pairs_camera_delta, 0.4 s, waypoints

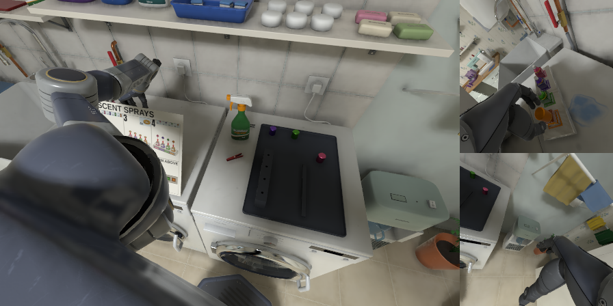R 462 297 301, 0 62 79, 63 -61 48, 96, tips 15 -12 123, 21 106 124, 4 106 125, -13 107 122, -28 104 102. L -379 -186 840, 0 61 79, 95 24 -18, 35, tips 14 -22 124, 23 -72 125, 5 -72 124, -10 -42 57, -22 -41 51. Base. Head 39 52. Camera 676, 0 -62 -79

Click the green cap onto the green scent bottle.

R: position x=+0 y=+0 z=+0 thumb thumb_x=+0 thumb_y=+0 thumb_z=+0 | L: position x=+51 y=-16 z=-53 rotation rx=+0.0 ry=+2.9 rz=+3.8 grip=+7 thumb thumb_x=+1 thumb_y=+4 thumb_z=+0 index index_x=+1 index_y=-3 index_z=+0 middle middle_x=+1 middle_y=-3 middle_z=+1 ring ring_x=+0 ring_y=+1 ring_z=+8 little little_x=+1 little_y=+2 little_z=+7 | base forward=+0 left=+0 turn_left=+0.0
